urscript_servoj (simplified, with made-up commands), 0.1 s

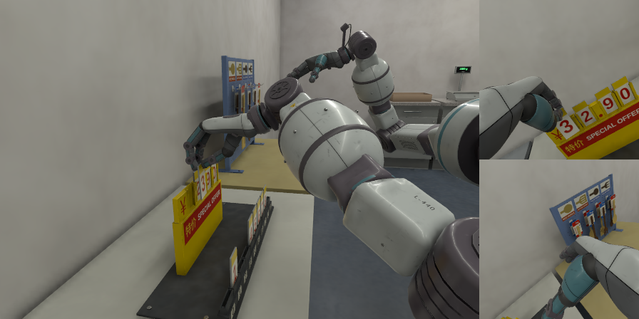R joints 17 75 77 124 73 -95 96, 519 -589 445, 72 37 -58, 43 -90 -5, 119, tips 21 -14 152, 30 130 154, 6 130 155. L joints 122 21 -68 100 38 -76 57, 858 -123 259, 39 -13 -91, -87 28 -41, 0, tips 26 -68 145, 31 -83 157, 6 -82 154. Torso joints 278. Camera 820 615 482, -5 -96 -27, -100 6 -2
right: servoj([0.2956, 1.3172, 1.3470, 2.1562, 1.2793, -1.6560, 1.6780])
right: rq_move(0)
right: set_thumb([0.021, -0.014, 0.152])
right: set_index([0.030, 0.130, 0.154])
right: set_middle([0.006, 0.130, 0.155])
left: servoj([2.1300, 0.3751, -1.1936, 1.7510, 0.6654, -1.3231, 0.9976])
left: rq_move(255)
left: set_thumb([0.026, -0.068, 0.145])
left: set_index([0.031, -0.083, 0.157])
left: set_middle([0.006, -0.082, 0.154])
set_torso([0.278])

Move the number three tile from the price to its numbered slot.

right: servoj([0.2952, 1.3170, 1.3467, 2.1567, 1.2783, -1.6563, 1.6782])
left: servoj([2.0753, 0.4384, -1.2244, 1.8843, 0.6126, -1.3429, 1.0694])
left: set_thumb([0.030, -0.084, 0.136])
left: set_index([0.030, -0.068, 0.153])
left: set_middle([0.006, -0.072, 0.151])
